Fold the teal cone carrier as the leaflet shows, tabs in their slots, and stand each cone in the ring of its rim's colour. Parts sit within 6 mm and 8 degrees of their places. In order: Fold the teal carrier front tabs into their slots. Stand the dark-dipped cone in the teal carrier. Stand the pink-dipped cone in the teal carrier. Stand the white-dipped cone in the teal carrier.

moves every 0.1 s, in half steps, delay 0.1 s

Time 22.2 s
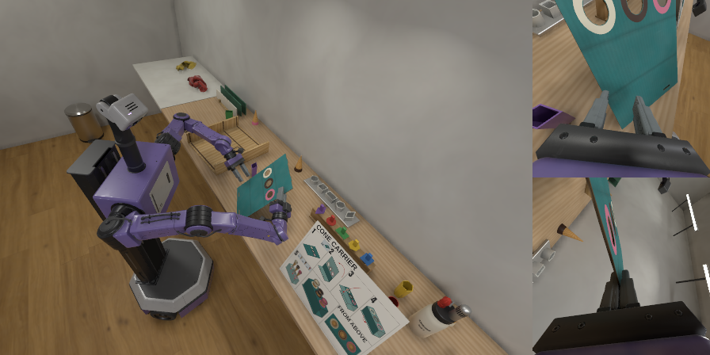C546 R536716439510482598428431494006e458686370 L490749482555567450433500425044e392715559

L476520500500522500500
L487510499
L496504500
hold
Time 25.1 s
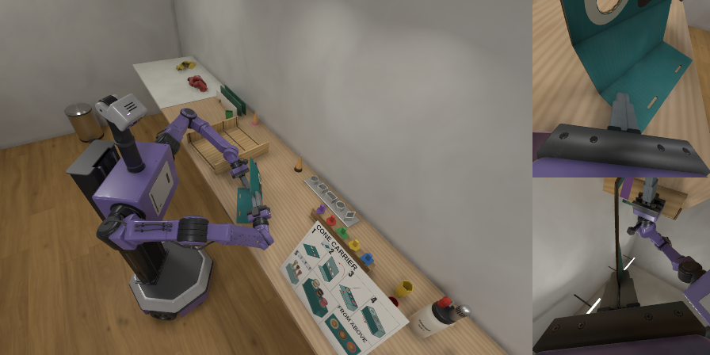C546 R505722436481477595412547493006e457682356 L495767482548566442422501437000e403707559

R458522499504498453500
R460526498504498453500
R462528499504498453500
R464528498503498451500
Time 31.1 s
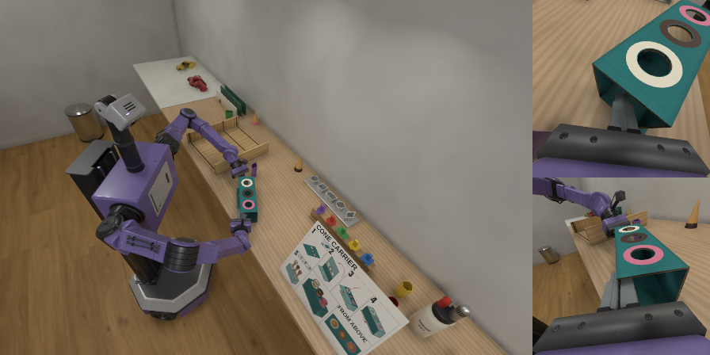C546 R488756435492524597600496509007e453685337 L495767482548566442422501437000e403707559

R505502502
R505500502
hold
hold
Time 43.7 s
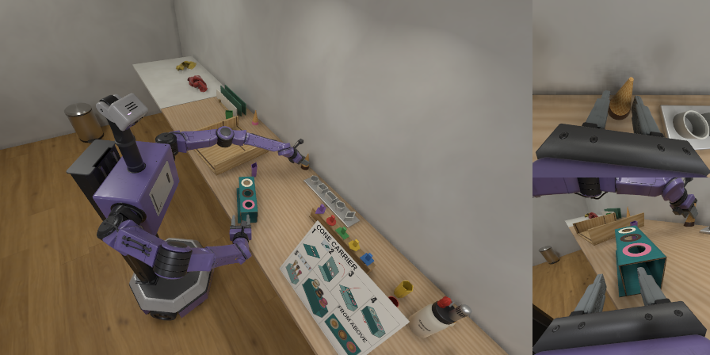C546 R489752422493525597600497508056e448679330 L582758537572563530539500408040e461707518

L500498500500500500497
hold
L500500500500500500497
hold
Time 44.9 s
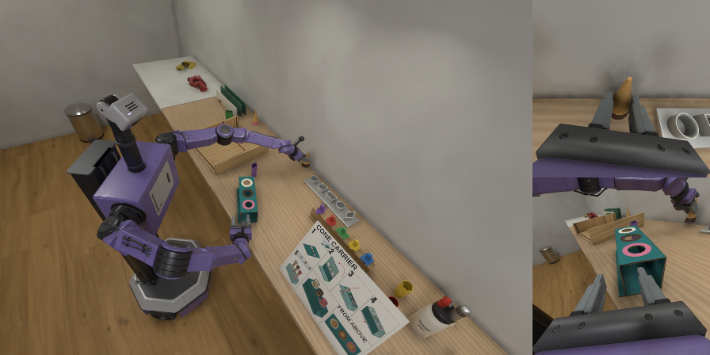C546 R490752422493525597600497508056e448679330 L582752537572563530539500408030e460704520

L500474500
L500488500
hold
hold
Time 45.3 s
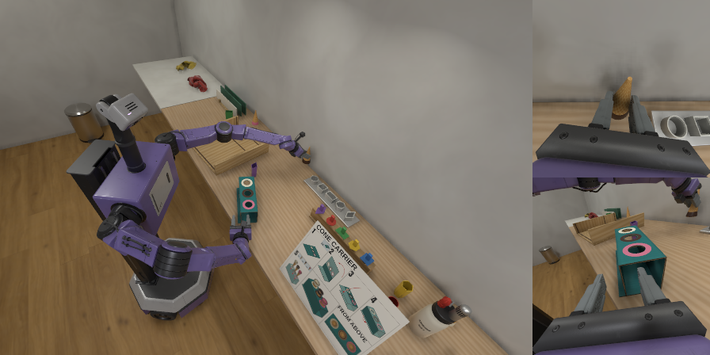C546 R489752422493525597600497508056e448679330 L582746537572563530539500408030e460701521

R499496494502502504514 L489488496
R503492486506504508500 L478474490
R503482472514510518500 L460452478497500499500
R505476461519514524500 L443438464494500501500
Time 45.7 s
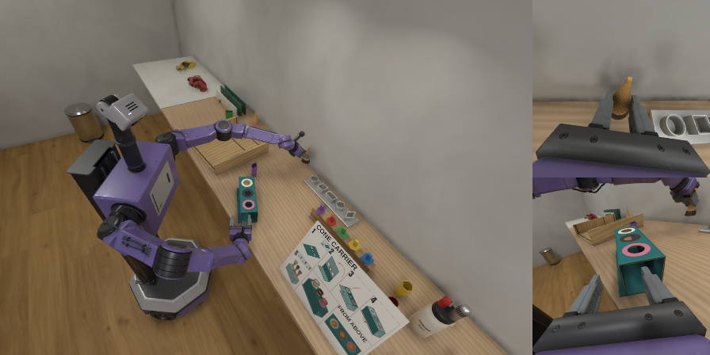C546 R490751421494523597600499507070e447679330 L581744536572563530539500408030e458699524

R505472452524518531500 L432442442482498503500
R506470447525518533500 L428458420473496507500
R507468447528518534500 L427476401463496510500
R510468448528518534500 L428486389457496512500
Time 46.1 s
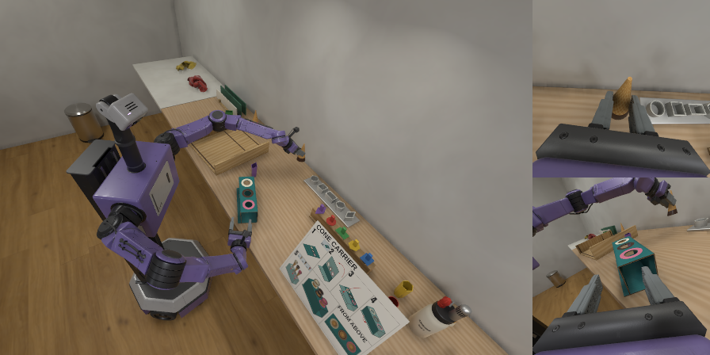C546 R491747413501510600599516498070e444682323 L570734527571566525540492409030e450691534

R510470448528520534500 L427490386453496512500
R509470446526520535500 L426490384453494512500e477504523
R509470446526520535500 L426490384453494512500
R510470448525518533500e464510463 L426490384454496514500
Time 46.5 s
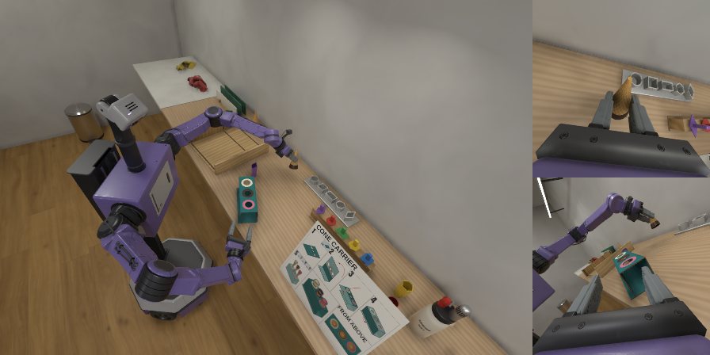C546 R492741404512494599592537491070e438683316 L557732508566575508544471415030e445690539

R512470458527520532500 L428490383453496512500
R514470472527520532500 L428490383453496512500
R518472492526520535500 L426488384453496512500
R524472511526518535500 L426488384453496512500
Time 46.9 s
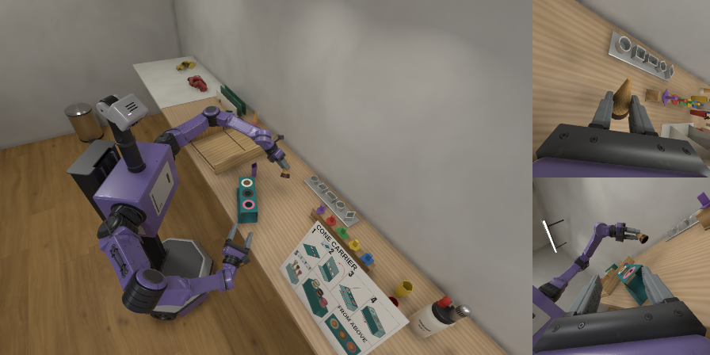C546 R495736396527483595581557488070e432685310 L544730487561579488549451427030e442691542

R527474523526518535500 L426488384453496512500
R528474529526520535500 L428486383453496512500
R528474529524520535500 L428486383453496512500
R526474530524520535500 L428486383453496512500
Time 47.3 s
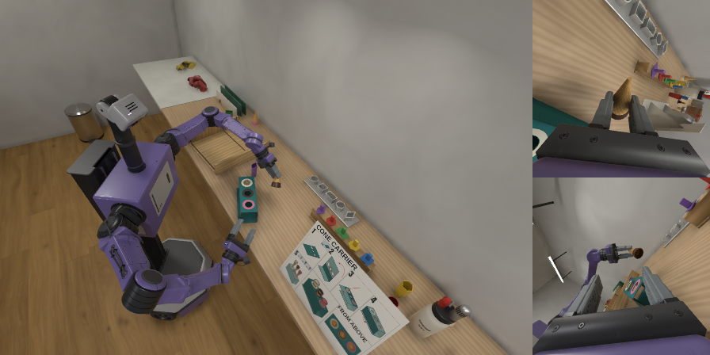C546 R499731398540476589567573490070e433685310 L532728469557577470554438443030e441693543

R527476528523520534500 L428484383453496512500
R527476528525520533500 L428484383453496512500
R527476528525520533500 L429484387455496511500
R524478526523518534500 L433484394456496510500
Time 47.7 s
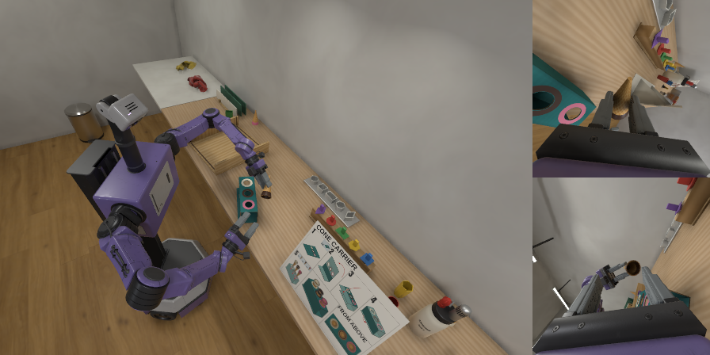C546 R504726404558474577546588495070e435684312 L518725446553568449560428466030e442695543

R519482520518514527500 L447486418466498508500
R513488514512510519500 L463490444476498506500
R508494508507506510500 L480494469486500504500
hold
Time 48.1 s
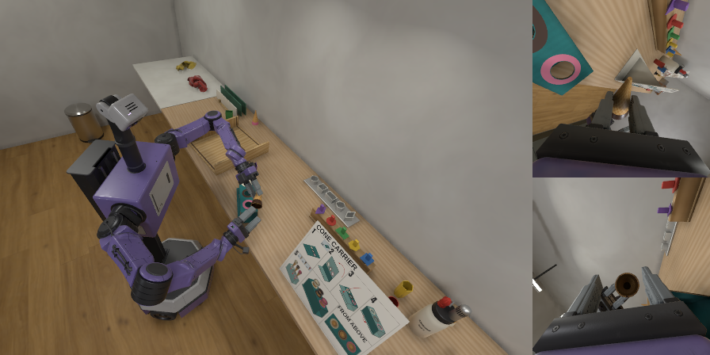C546 R508723408569476568530595503070e437683315 L508723430551558436565426484030e444697541

hold
hold
hold
R501500506499502498497
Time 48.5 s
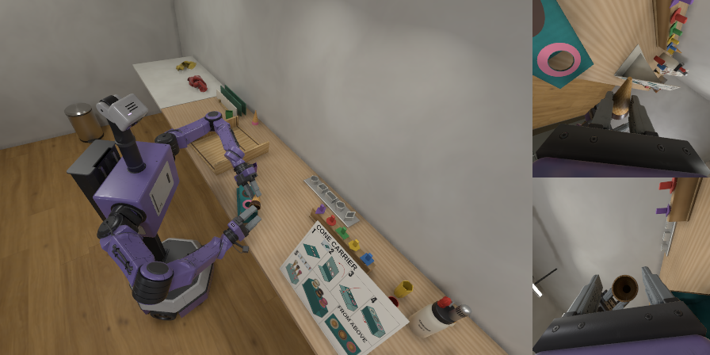C546 R508723409570476567528596504070e437683315 L507722429550557435565426486030e445698541

R502500514501502497496
R505498531
R507496543499502498497
R505496548
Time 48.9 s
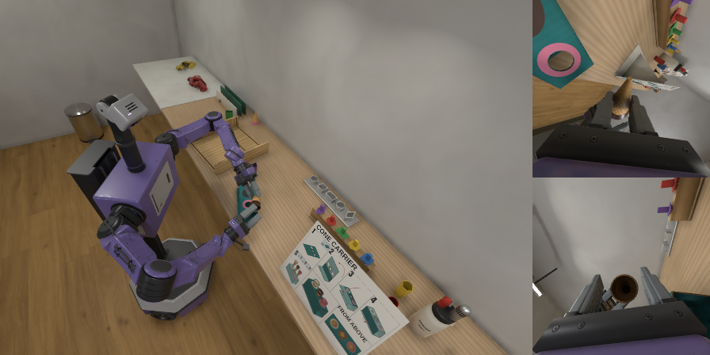C546 R509723412570475567530595504063e439683317 L507722428550557435565426486030e444698541

R505496541500502500497
R503496527
R502498514500500500497
hold
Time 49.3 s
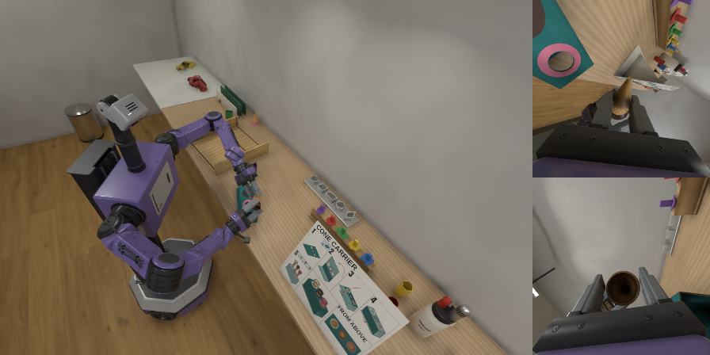C546 R510722418571475566530595504060e444683322 L507723429550557435565426486030e444698541

R501500502500500500497
R500500500
R500500500500500500497
hold
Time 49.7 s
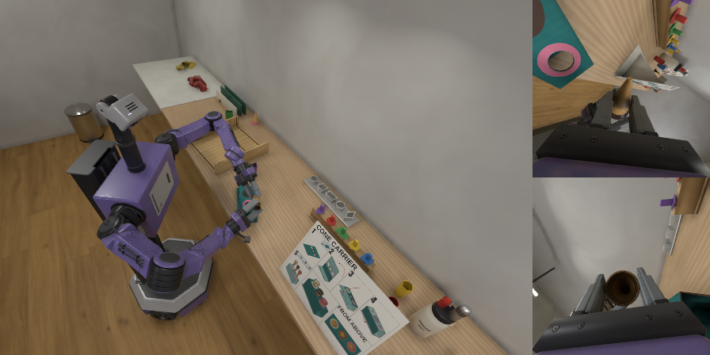C546 R510722419571475566530595504052e444683323 L507722429550557435565426486030e444698541

R499500498500500500497
hold
hold
hold
L500500500500500500540
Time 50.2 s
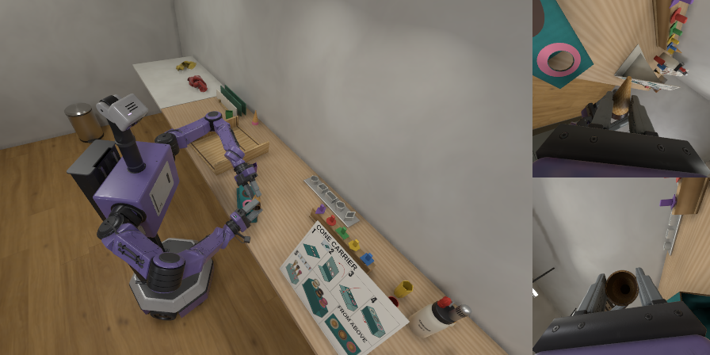C546 R510722419571475566530595504050e444683323 L507722428550557435565426486030e445698541

hold
hold
hold
L499498503
L495496504
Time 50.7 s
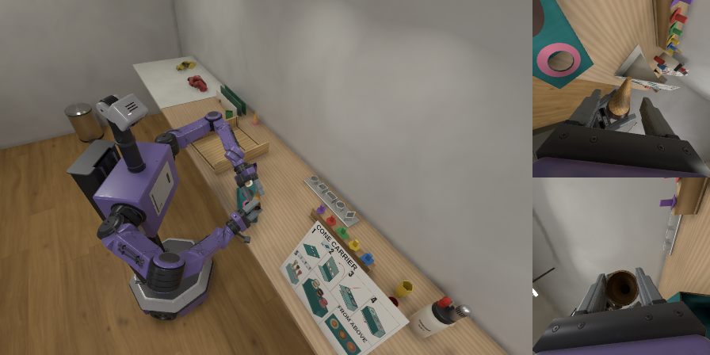C546 R510722419571475566530595504050e444683323 L507723428550557435565426486070e445698541

R499500492 L487486516
R495502478 L476472534502500499500
R490500463497498499500 L465460556506502498500
R486496454492496501500 L461456571513504494500
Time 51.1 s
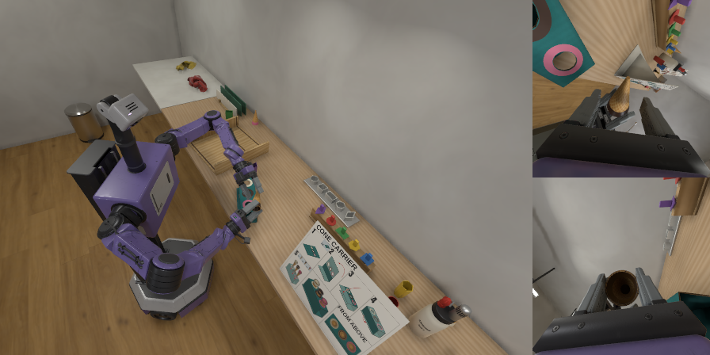C546 R510722418571475566530595504050e443683322 L505720431550557435565426486070e442697543

R484484463483494501500e452466460 L468462581523508492500
R482474493471490504500e455450476 L479470588534512488500
R480466519464488502500e461432495 L488478588539514485500
R479462537459486505500e464420511 L491482591542516486500
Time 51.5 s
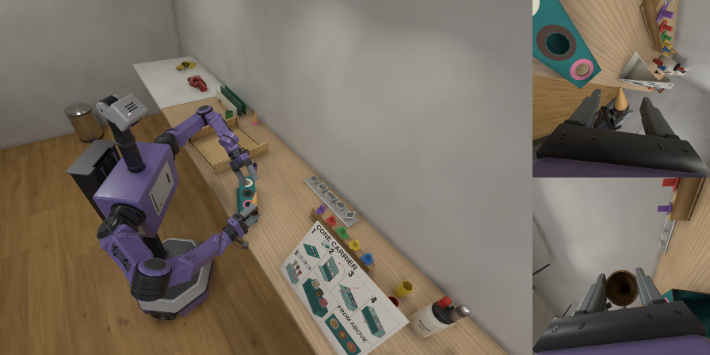C546 R507720411569482570529596496050e436678316 L499713445551562440561425474070e431694550

R477462543459484505500e464414522 L493484590542516486500
R477460543457484506500e463414529 L493482590544516485500
R476460541456484504500 L497484580543516484500
R478460540456484504500 L503486568544516485500
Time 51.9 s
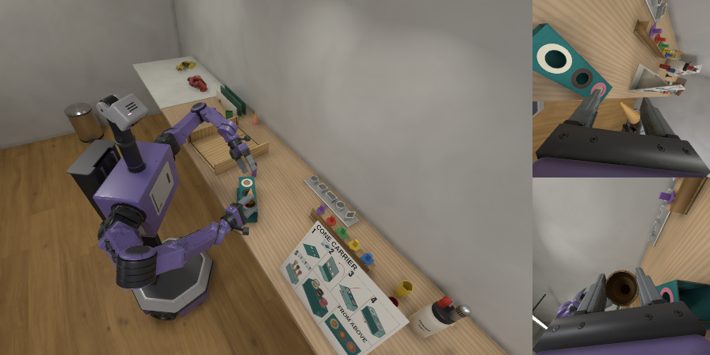C546 R503713419562503579528592474050e430664319 L498710461552571452550429450070e423693554

R478460540459484505500 L513490551544516485500
R478460540459484505500 L521490534542516486500
R478462540459484505500 L525492522542514486500
R476462536458484503500 L527494517542514486500
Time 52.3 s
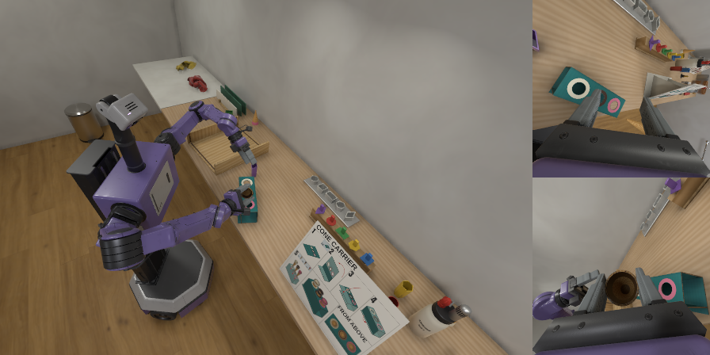C546 R499706426553526580529583453050e423652324 L500708471555577466537441428070e422691554

R479468533457486501500 L529492516542514486500e531484482
R478476529457488497500e517506508 L529492516542516486500
R474492531456488495500e507474536 L529492518542516486500
R471506534456488489500e497454554 L528492520542516486500
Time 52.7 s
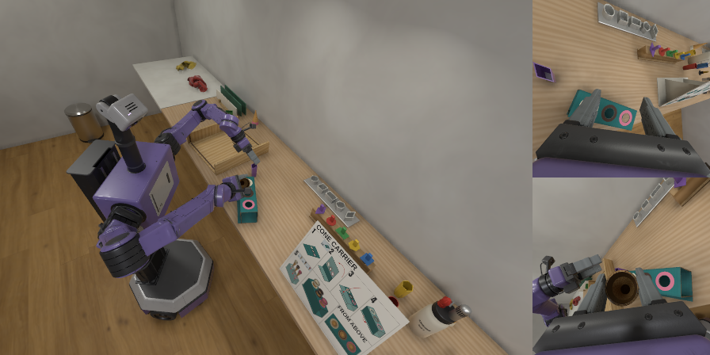C546 R495700432546547575533569436050e425656322 L505707474559579481526460412070e427688551

R469516535457490486500e492452562 L528490519541516484500
R470522532458490483500e490450568 L529490516541514484500
R471522530458490483500 L526488515539514485500
R473520529458490483500 L523492512535512489500
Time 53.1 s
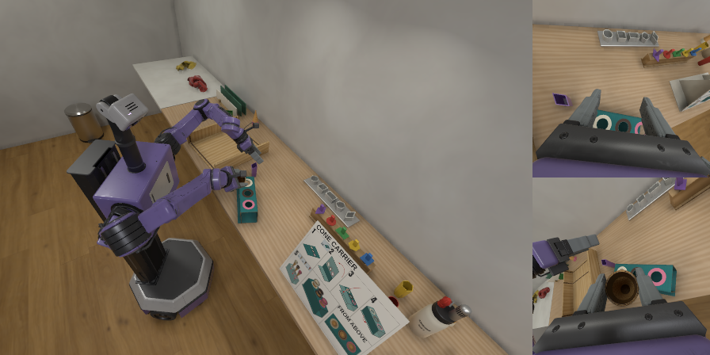C546 R491702438546561565542550424050e424647333 L509706477564577493515479403070e431685549

R473520529458490483500 L516494511527510491500
R472520532458490483500 L509496505
R473518529459492485500 L503498503507502497500
R478514525464492487500
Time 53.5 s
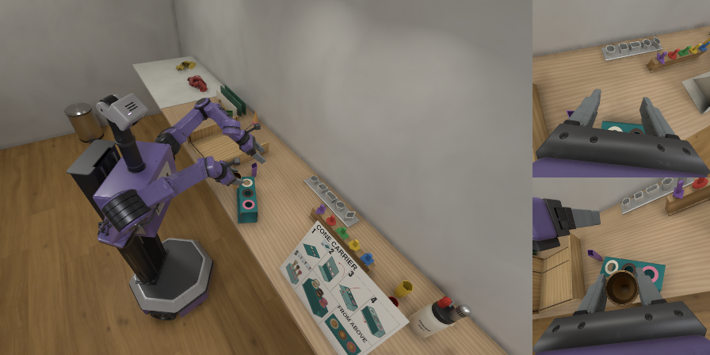C546 R485706444550572548551520417050e422640346 L513704480569572504507499400070e432683547

R484510518474494490500
R491506508484496494500
hold
R498500501
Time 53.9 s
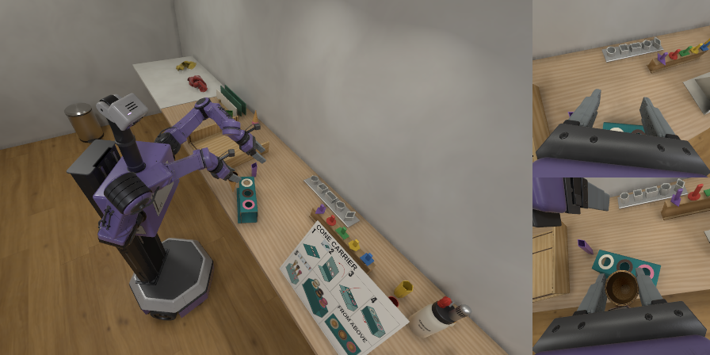C546 R482708447553577536555501417050e420637356 L513704480569572505507501400070e432682547

hold
hold
hold
R509504507
R523510514502500499500
